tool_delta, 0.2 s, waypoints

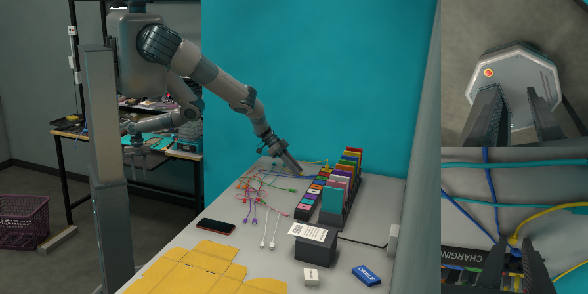R 363 766 1756, 64 67 -37, 50 0 87, 24. L -415 869 1906, 6 97 -23, 97 0 26, 40. Base. Camera 1605, 0 35 94, 100 0 0

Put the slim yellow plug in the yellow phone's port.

R500500500500500500476 L500500500 B500500500
